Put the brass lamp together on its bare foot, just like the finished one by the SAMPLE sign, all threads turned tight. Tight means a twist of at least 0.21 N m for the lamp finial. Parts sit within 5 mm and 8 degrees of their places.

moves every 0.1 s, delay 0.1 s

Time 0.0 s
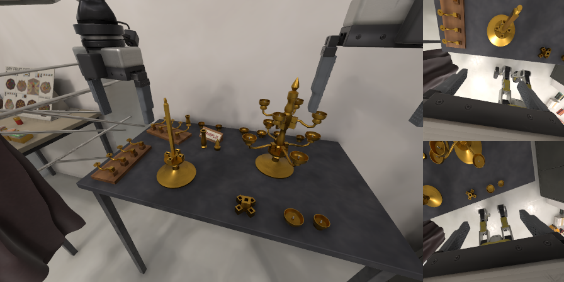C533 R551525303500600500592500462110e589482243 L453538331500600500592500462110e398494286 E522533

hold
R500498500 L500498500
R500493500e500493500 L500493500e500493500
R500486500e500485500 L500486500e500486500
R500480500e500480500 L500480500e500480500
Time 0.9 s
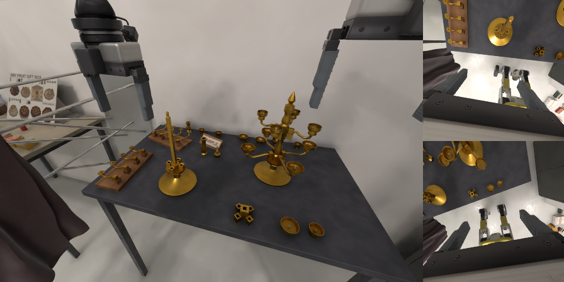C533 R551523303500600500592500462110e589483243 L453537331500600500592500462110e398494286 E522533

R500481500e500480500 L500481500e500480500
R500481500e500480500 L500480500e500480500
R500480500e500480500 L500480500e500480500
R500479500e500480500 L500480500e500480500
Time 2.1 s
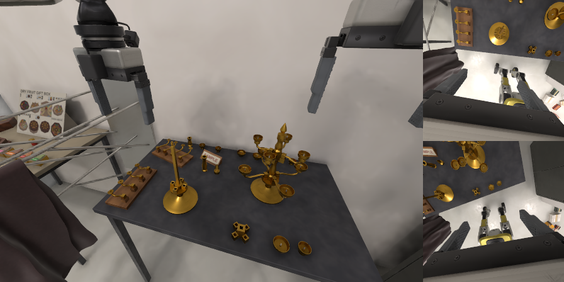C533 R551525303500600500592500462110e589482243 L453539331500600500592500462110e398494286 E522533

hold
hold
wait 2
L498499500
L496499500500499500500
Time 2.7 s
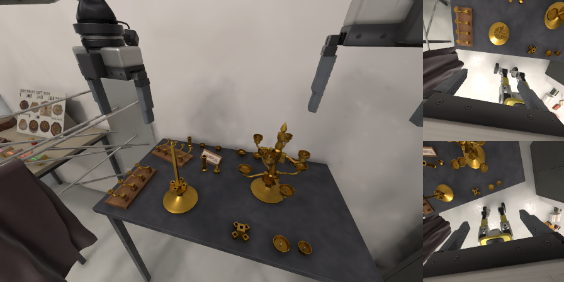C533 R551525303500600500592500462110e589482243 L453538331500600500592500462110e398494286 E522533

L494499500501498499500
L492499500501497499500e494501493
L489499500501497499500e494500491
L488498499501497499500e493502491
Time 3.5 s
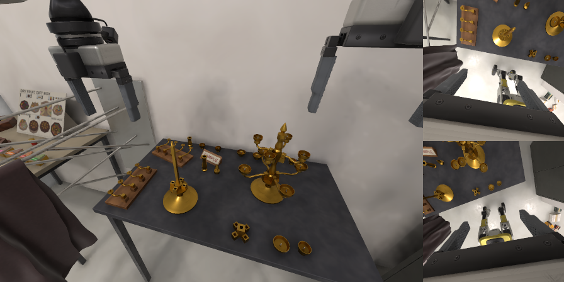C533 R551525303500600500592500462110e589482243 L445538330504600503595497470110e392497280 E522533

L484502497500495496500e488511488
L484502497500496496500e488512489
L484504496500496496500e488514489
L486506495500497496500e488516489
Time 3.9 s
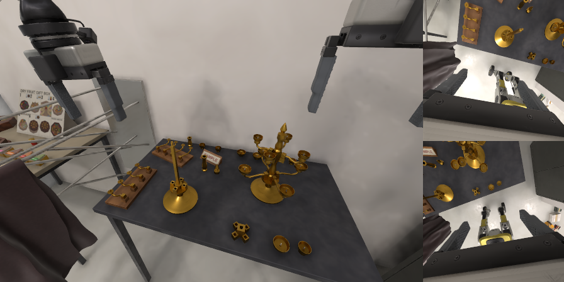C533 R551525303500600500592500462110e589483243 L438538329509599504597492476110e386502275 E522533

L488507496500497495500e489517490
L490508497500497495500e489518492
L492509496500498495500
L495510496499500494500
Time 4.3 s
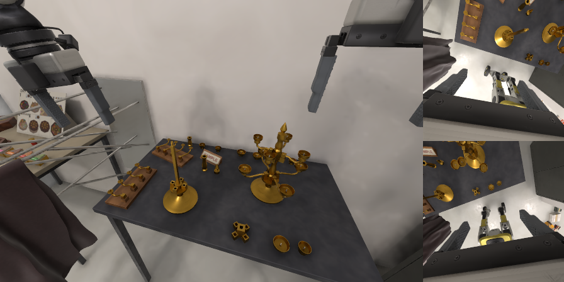C533 R551525303500600500592500462110e589482243 L432541327517598505597484481110e381510271 E522533

L498510497499501494500e493521498
L501510497499501494500e494523501
L504511498499502495500e495524504
L507510498500504495500e497522506
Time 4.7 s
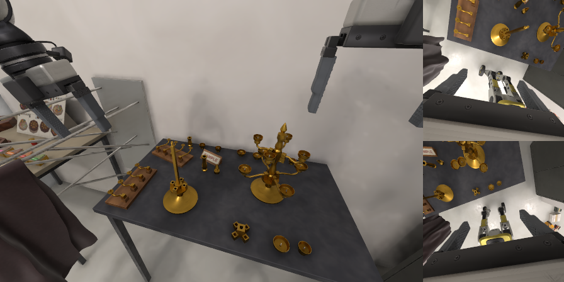C533 R551525303500600500592500462110e589482243 L431546326526596503595475481110e378519269 E522533

L510509499500505496500e498521508
L512508499500506496500e500518510
L514507500500506497500e501517512
L515506500501507498500e502515514
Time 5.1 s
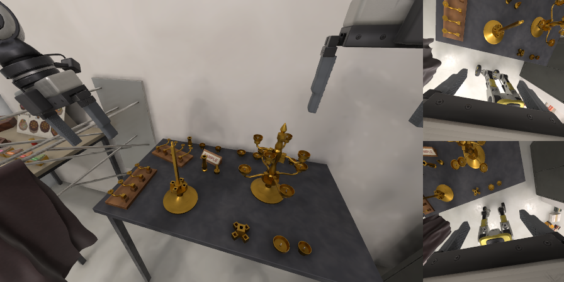C533 R551525303500600500592500462110e589483243 L436550325534594501591468473110e377530274 E522533

L516504500501508499500e503512515
L517502500501508499500e504508516
L518501500502508500500e506506516
L517500499503508501500
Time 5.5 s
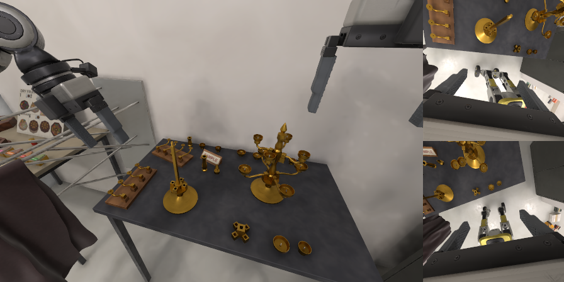C533 R551525303500600500592500462110e589483243 L443552325535594499586467462110e380534281 E522533

L516499499503507502500
Re500500501 L515497500503507503500e507498515
L513497500503507503500e508495513
L514496499504508504500e509492513
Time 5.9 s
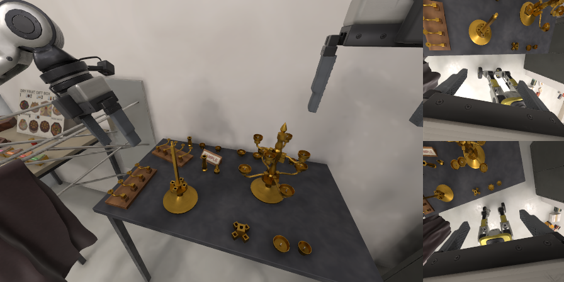C533 R551525303500600500592500462110e589482243 L449551325533595499583471453110e382534286 E522533

L512495499505507505500e508491511
L509495499504505505500e506490508
L507495499504505505500e506490508
L506496500504504505500e506490507
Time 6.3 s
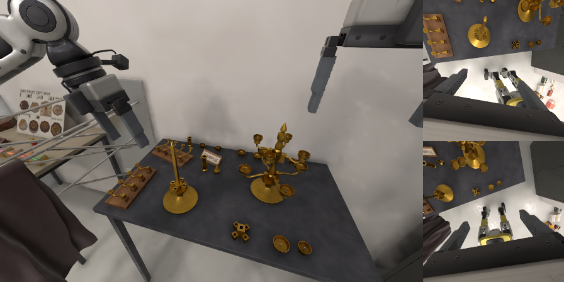C533 R551525303500600500592500462110e589483243 L455549325525597502579481442110e386529292 E522533

L505496500504504505500e505491506
L504495500504503504500e504489503
L503496500503502504500e503489502
L502496500503502504500e503491502
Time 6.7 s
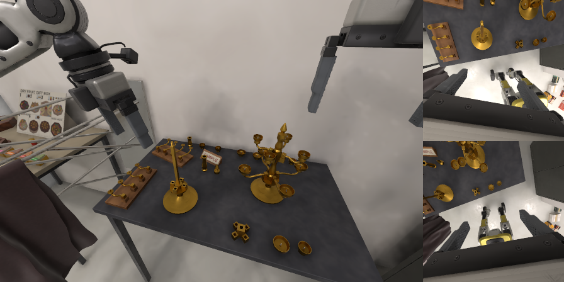C533 R551525303500600500592500462110e589483243 L457548325519598507577489437110e388526294 E522533

L501496500503502504500e503492502
L500497500503501503500e502493500
L500498500502501503500
L500498499501501502500
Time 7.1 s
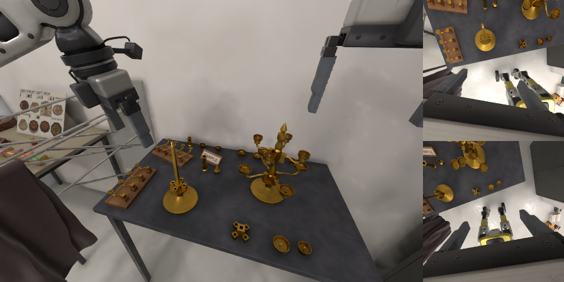C533 R551525303500600500592500462110e589483243 L457546325513599511576497435110e389522295 E522533

L500498500501500501500
L500499500501500501500
hold
hold
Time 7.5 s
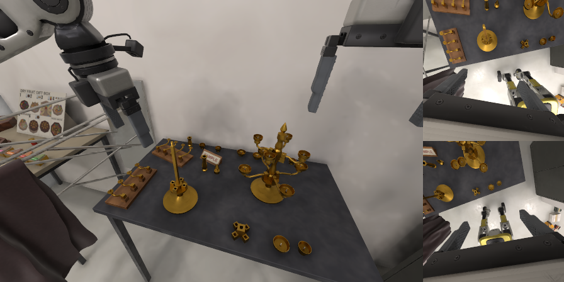C533 R551525303500600500592500462110e589483243 L457545325511599512576500435110e389521295 E522533

hold
R499500500
R497500500500500502500
R492500500501500506500
R488501499501501509500e505501497
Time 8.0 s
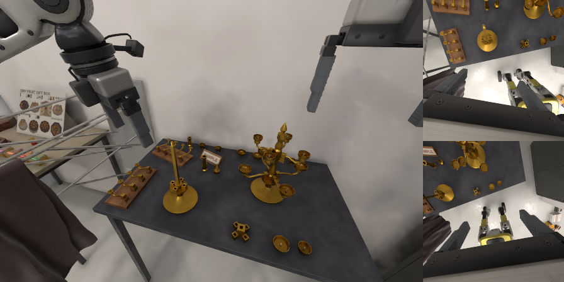C533 R550525303499600500592501462110e589483243 L457545325511599513576500435110e390521295 E522533

R483500499501502513500e505501496
R478498499501502516500e508503495 L500500500
R474495499501503519500e510505495
R471491498501504523500e512506494
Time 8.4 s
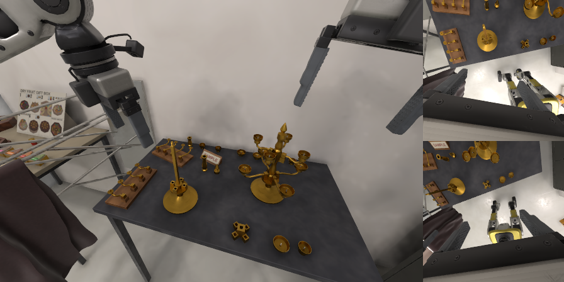C533 R543525302480598502590519460110e592484242 L457545325511599512576500435110e390521295 E522533

R468486497501506526500e514508493
R467479497500508529500e515509492
R467472498498510532500e515509491
R470464499497511534500e516510490
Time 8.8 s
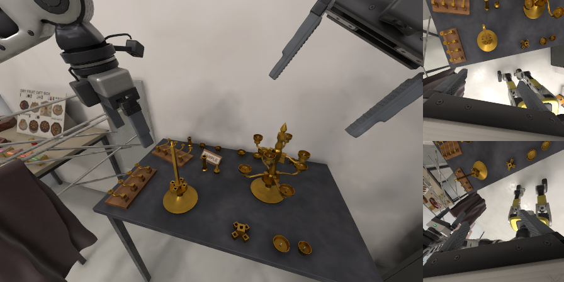C533 R529519301446584506572551453110e598487239 L457545325511599512576500435110e390521295 E522533

R475457501495513536500e517512489
R483450503493515538500e518513488
R492446506490517539500e518514487
R503444510487519540500e518515486
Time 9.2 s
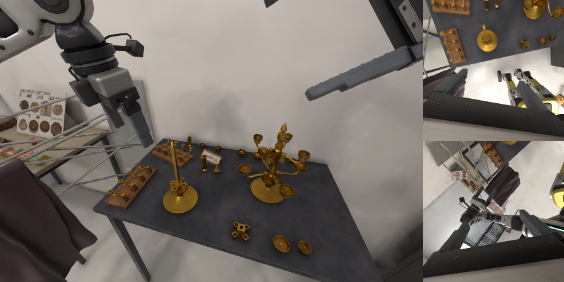C533 R518501302412545516527574438110e605491234 L457545325511599513576500435110e390521295 E522533

R516446515484520541500e517517485
R529450520480521541500e516517485
R540458525476522541500e515517485
R550469528473522541500e514517485
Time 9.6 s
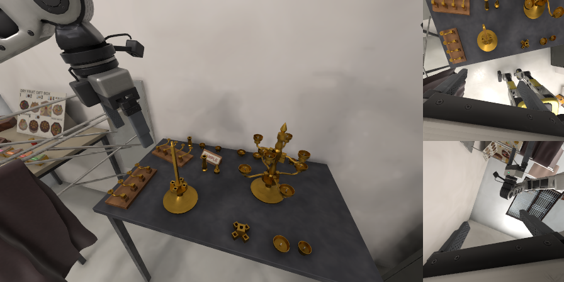C533 R524477308409495540464553424110e612498227 L457545325511599512576500435110e390521295 E522533

R560482530470522542500e513518485
R566495531468521542500
R570510530466520542500
R570524526465519543500e508515488
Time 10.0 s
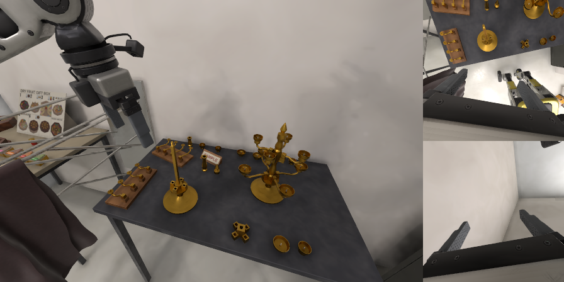C533 R549468321440472575427482434110e617505221 L457545325511599513576500435110e389521295 E522533

R568535520464519543500e508516490
R564545514464519543500e506513491
R557553505465519542500e505511491
R550558496466519541500e505512490
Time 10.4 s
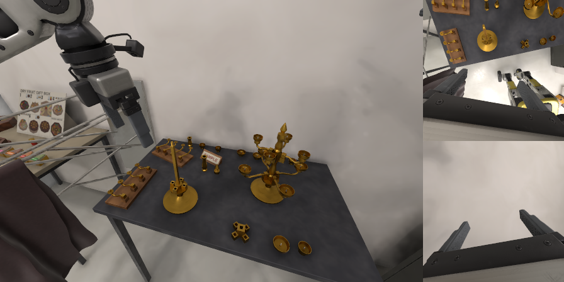C533 R579483330478494597451415483110e621511216 L457545325511599513576500435110e389521295 E522533

R541559488467519539500e504510491
R532559481469518536500e503509492
R523557474470517533500e503510491
R516553469470516530500e502508493
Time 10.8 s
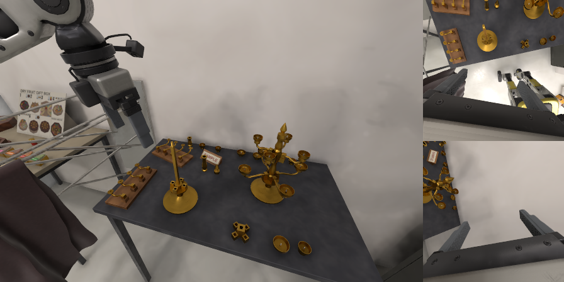C533 R597509325497536593511407536110e623517211 L457545325511599513576500435110e389521295 E522533

R511547466471516527500e502508493
R506541464473514524500
R502535463475512521500
R499529464477511518500
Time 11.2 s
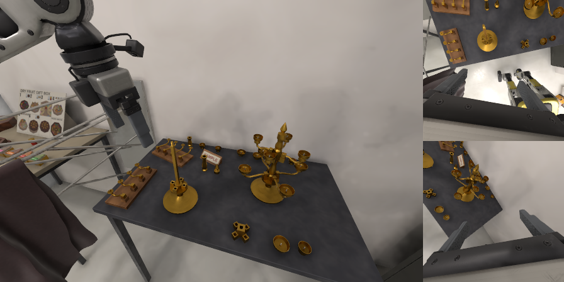C533 R602530310494570571556444561110e624520208 L457545325511599512576500435110e390521295 E522533

R497524466479510515500
R497519469482508513500
R497514473484506511500
R497510477486504508500
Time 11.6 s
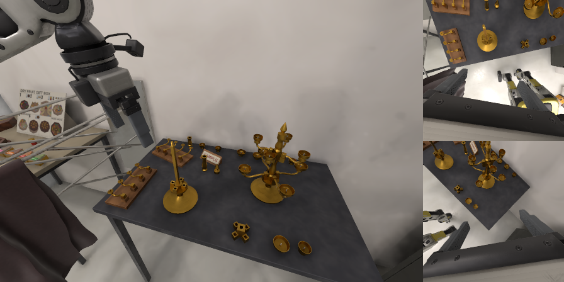C533 R601541295483586548575480563110e624523204 L457545325511599513576500435110e390521295 E522533

R498508482489503506500
R498505487493503504500
R499503491495502503500
hold
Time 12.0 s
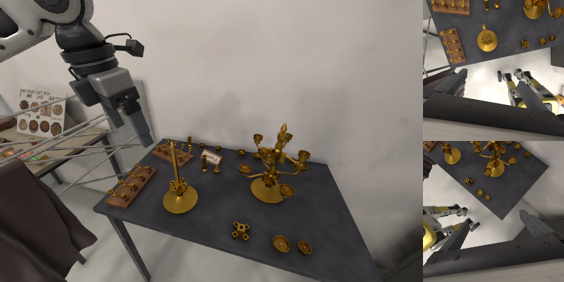C533 R600544286476591534580499560110e624524203 L457545325511599513576500435110e390521295 E522533

hold
hold
hold
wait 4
B500500503
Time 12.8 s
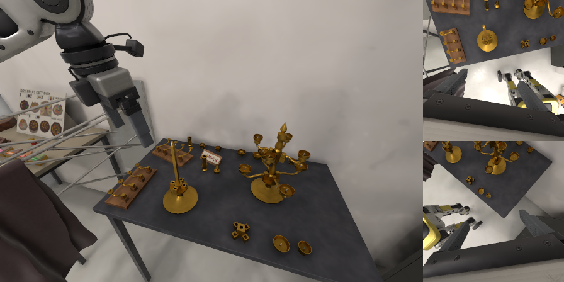C533 R600544286476591532580500560110e624524203 L457545325511599513576500435110e390521295 E522533

B500500513
B500500527
L499500500 B500500540
R499500501 B500500551
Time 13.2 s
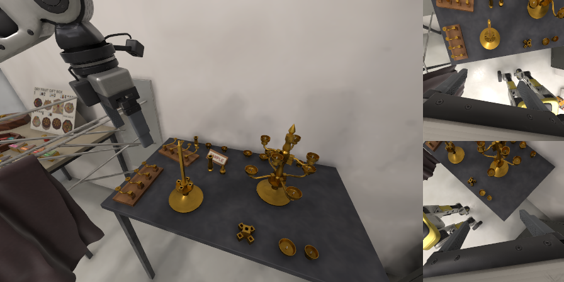C533 R600545286475591532580500560110e624524201 L457545325511599513576500435110e391521297 E522533

R499500501 L499500500 B500500561
B500500568
L499500500 B500500572
R499500500 B500500573
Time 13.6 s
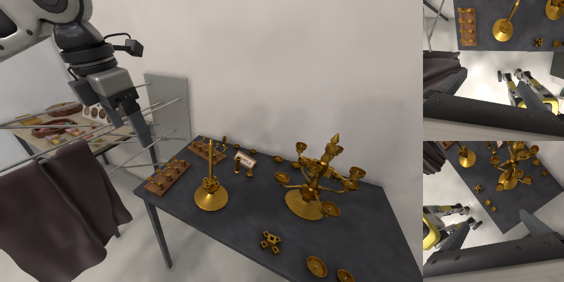C533 R600545286476591532580500560110e623524200 L457545324511599513576500435110e392521298 E522533

B500500572
B500500567
B500500559
B500500550
